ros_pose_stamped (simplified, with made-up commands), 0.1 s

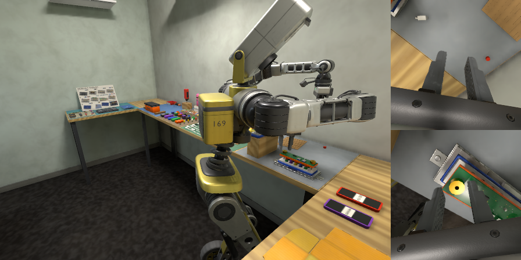R 301 97 88, 0 -1 -100, 98 -19 0, 32. L 479 150 251, 0 -1 -100, 47 88 -1, 27. Base. Camera -208 -716 498, 8 94 -33, 99 -10 -4
right_pose: {position: {x: 0.3009, y: 0.0971, z: 0.0885}, orientation: {x: 0.770, y: 0.638, z: -0.004, w: 0.002}}
right_gripper: {position: 0.0320}
left_pose: {position: {x: 0.4791, y: 0.1497, z: 0.2515}, orientation: {x: -0.244, y: -0.970, z: 0.003, w: 0.000}}
left_gripper: {position: 0.0265}
base: {forward: 0.0000, left: 0.0000, turn_left: 0.000}

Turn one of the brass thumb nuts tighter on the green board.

right_pose: {position: {x: 0.3014, y: 0.0963, z: 0.0885}, orientation: {x: 0.715, y: 0.699, z: 0.001, w: 0.003}}
left_pose: {position: {x: 0.4791, y: 0.1497, z: 0.2511}, orientation: {x: -0.242, y: -0.970, z: 0.000, w: -0.002}}
base: {forward: -0.0001, left: 0.0000, turn_left: 0.000}
